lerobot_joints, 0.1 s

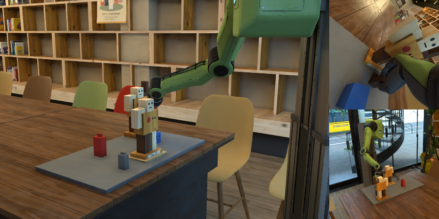R joints 5 40 58 -51 42, 389 -615 70, -26 -24 -94, 66 -75 1, 15, tips 15 29 124, 24 60 125, 6 60 125, -10 40 61. Torso joints 804. Base. Camera 250 897 470, 6 -98 -21, -100 -6 0
{"j1.pos": 5.1, "j2.pos": 40.0, "j3.pos": 58.3, "j4.pos": -51.0, "j5.pos": 42.3, "grip.pos": 16, "thumb_x.pos": 15.1, "thumb_y.pos": 29.3, "thumb_z.pos": 123.9, "index_x.pos": 23.9, "index_y.pos": 59.7, "index_z.pos": 125.4, "middle_x.pos": 5.8, "middle_y.pos": 59.7, "middle_z.pos": 125.0, "ring_x.pos": -9.9, "ring_y.pos": 40.1, "ring_z.pos": 60.7, "t1.pos": 803.5, "forward.pos": 0.0, "left.pos": 0.0, "turn_left.pos": 0.0}

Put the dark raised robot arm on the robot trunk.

{"j1.pos": 5.1, "j2.pos": 40.1, "j3.pos": 58.3, "j4.pos": -51.0, "j5.pos": 42.3, "grip.pos": 0, "thumb_x.pos": 16.1, "thumb_y.pos": 42.5, "thumb_z.pos": 120.1, "index_x.pos": 22.1, "index_y.pos": 51.8, "index_z.pos": 123.3, "middle_x.pos": 6.3, "middle_y.pos": 53.8, "middle_z.pos": 122.2, "ring_x.pos": -9.9, "ring_y.pos": 40.1, "ring_z.pos": 58.6, "t1.pos": 803.5, "forward.pos": 0.0, "left.pos": 0.0, "turn_left.pos": 0.0}
